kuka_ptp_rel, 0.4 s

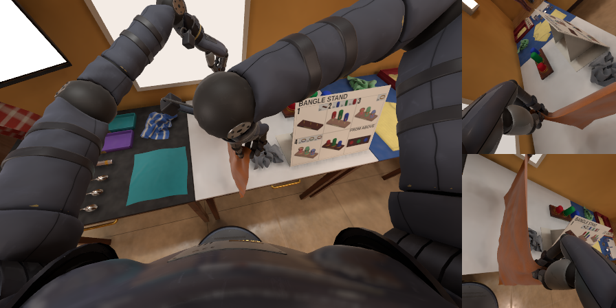R joints 113 15 -92 131 95 -104 136, 328 -40 1097, -17 -3 -98, 90 -42 -14, 0, tips 13 45 124, 22 50 126, 4 51 127, -13 47 121, -27 49 109. L joints 84 13 -63 54 90 -75 -41, 672 15 1098, 9 1 -100, -23 97 -1, 0, tips 15 -52 121, 23 -55 127, 5 -39 121, -12 -47 122, -28 -49 109. Torso joints 732. Base. Head -3 58. Camera 119 -4 1429, 53 -3 -85, -5 -100 0

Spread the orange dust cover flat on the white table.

R: PTP_REL {A1 0.30, A2 0.16, A3 0.24, A4 -0.26, A5 0.34, A6 -0.08, A7 -0.43}
L: PTP_REL {A1 0.31, A2 -0.35, A3 0.38, A4 -0.66, A5 -0.11, A6 -0.44, A7 -0.21}
SET_torso({t1 -27.6})
